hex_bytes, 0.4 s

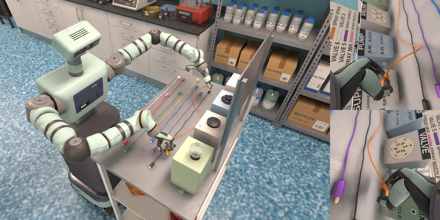R 22 816 585, 8 87 -48, 98 1 18, 3, tips 15 28 90, 15 49 91, 5 38 52. L 279 760 1018, 47 87 13, -24 -1 97, 3, tips 15 -28 90, 15 -49 91, 5 -38 52. Base. Camera 864, 1 68 73, 100 -1 0

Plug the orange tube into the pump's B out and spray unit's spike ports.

7FB8177D86408164FCFFF8008008008067FF7FF800800800A295907B99C8815B30FFF7F38308267F67E6825800800800800800800
